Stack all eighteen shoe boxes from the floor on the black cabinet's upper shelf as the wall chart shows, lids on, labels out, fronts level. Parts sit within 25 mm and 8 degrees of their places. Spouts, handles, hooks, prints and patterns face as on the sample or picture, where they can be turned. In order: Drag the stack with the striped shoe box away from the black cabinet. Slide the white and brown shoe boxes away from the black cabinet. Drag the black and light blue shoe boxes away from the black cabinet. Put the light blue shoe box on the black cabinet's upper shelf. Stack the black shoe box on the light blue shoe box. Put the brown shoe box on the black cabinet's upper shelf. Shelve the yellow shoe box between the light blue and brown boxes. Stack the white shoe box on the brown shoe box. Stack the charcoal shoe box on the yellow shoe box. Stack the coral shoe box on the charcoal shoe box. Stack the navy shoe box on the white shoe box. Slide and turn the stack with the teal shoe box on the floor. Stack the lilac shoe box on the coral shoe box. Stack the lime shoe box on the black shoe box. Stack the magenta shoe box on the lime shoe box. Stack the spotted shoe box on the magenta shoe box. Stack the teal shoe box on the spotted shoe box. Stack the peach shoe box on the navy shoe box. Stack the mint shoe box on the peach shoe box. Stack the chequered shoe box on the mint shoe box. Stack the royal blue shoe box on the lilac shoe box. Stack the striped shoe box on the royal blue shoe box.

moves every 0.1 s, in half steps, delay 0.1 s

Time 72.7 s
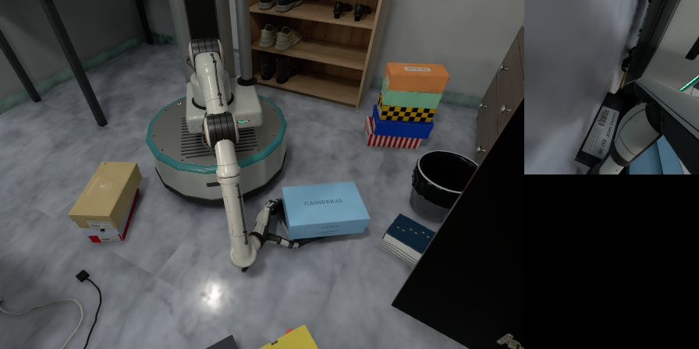C543 R519755438587539531466500594136t523472668i529658671m505661670r482661665l460652643e464640444

B495499504
B496499503
hold
Rt496523506i501481506m500495501r501491504
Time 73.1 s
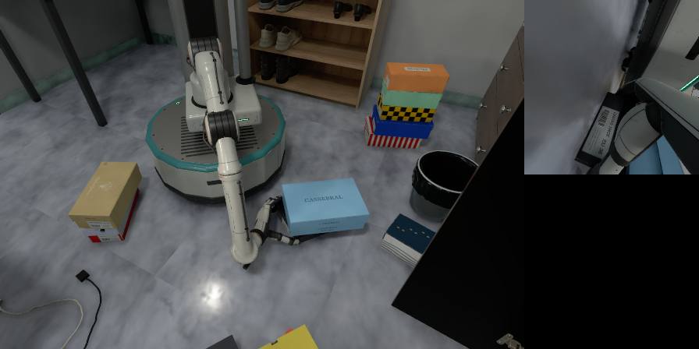C543 R519755441586539532465500594136t523472668i529658671m505661670r482661665l460652643e464640446

B499500501
B498499503
B496498504
Rm500495500r501490504 B495498505
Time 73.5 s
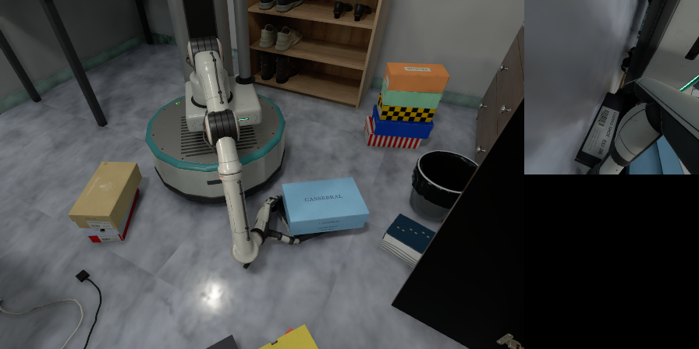C543 R519755442586539533464500593136t523472668i529658671m506661670r482661666l460652643e464640447

B494498506
B493498507
B492497507
B491497508
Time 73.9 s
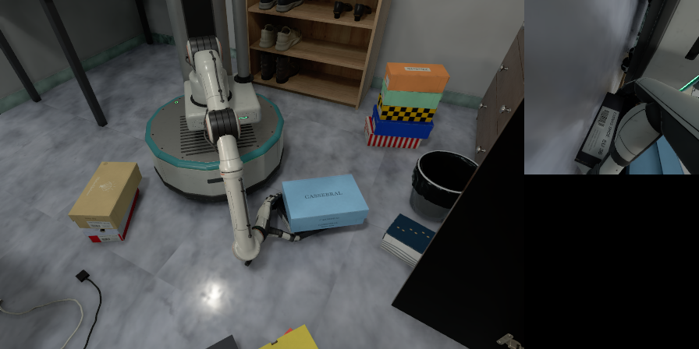C543 R520755445585539534463500593136t523472668i529658671m506661670r482661666l460652643e464640450

B490496509
B490496509
B490496509
B491497510
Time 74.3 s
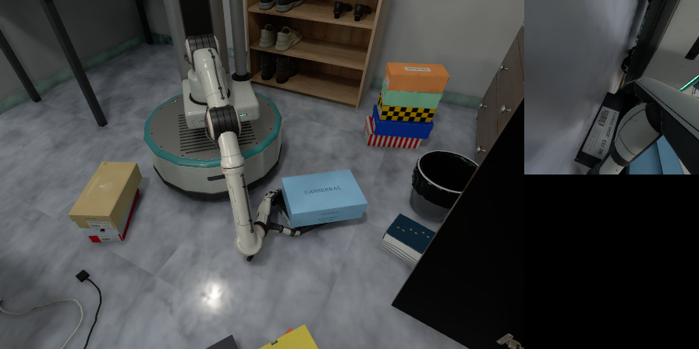C543 R520755451584539536460500592136t523472668i529658671m506661670r482661666l460652643e464640454

B491497509
B492497508
B492497507
B493498507
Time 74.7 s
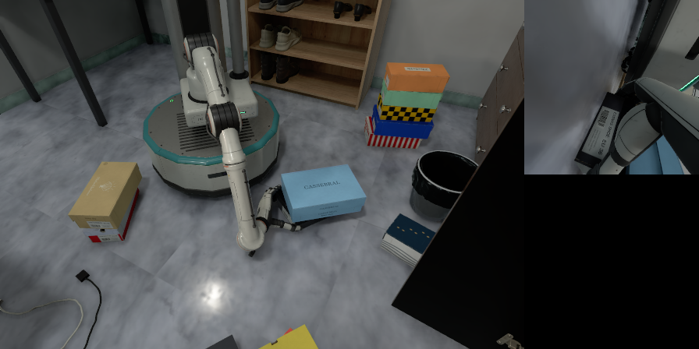C543 R520755457583539539458500591136t523472668i529658671m506661670r482661666l460652643e465640458

B494498506
B496498505
B497499503
B498500502
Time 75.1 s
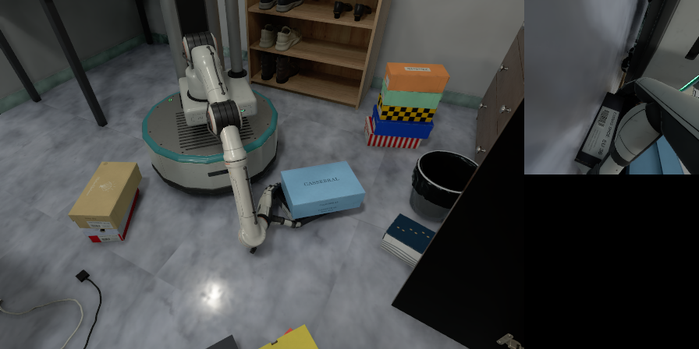C543 R521755461583539540456500590136t523472668i529658671m506661670r482661666l460652643e465640461

hold
B498499502
B496498504
B494497506
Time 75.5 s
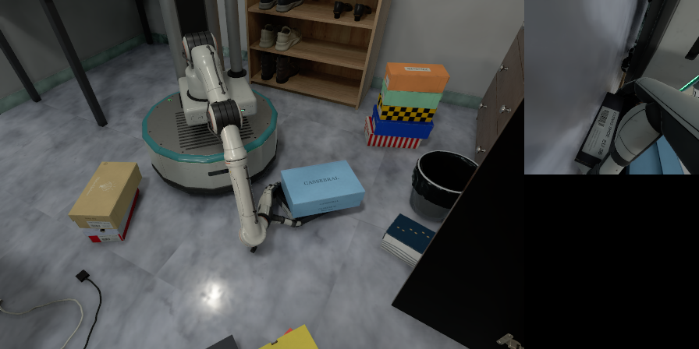C543 R521755462583539541456500590136t523472668i529658671m506661670r482660666l460652643e465640462

B492497507
B491497508
B491497508
B492497507
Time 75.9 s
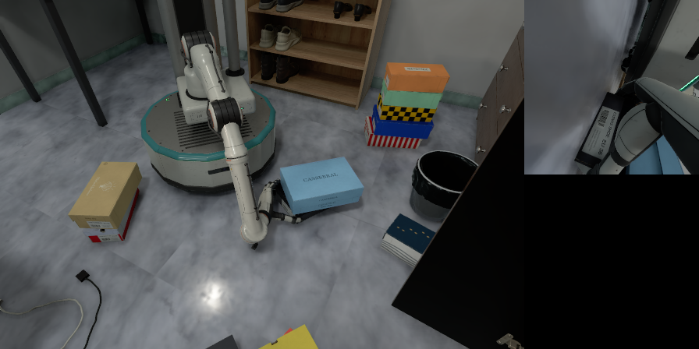C543 R521755467582539542454500589136t523472668i529658671m506661670r482661666l460652643e465640466

B494498506
B496499505
hold
B499500501
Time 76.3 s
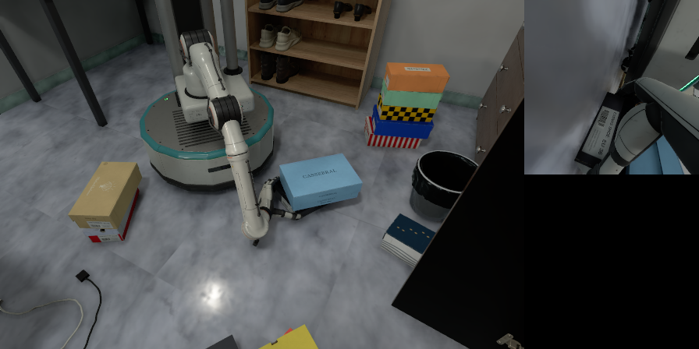C543 R521755471581539544452500588136t523472668i529658671m506661670r482661666l460652643e465640469

B498500501
B496500503
B495501504
B494501506
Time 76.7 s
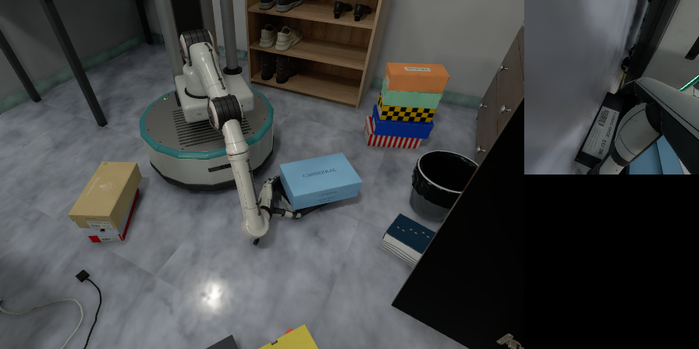C543 R521755472581539544452500588136t523472668i529658671m506661670r482661666l460652643e465640470

Rt497524506i501481506m499495501r502491504 B493501507
B492501507
B491502508
Rr502489504 B490502509
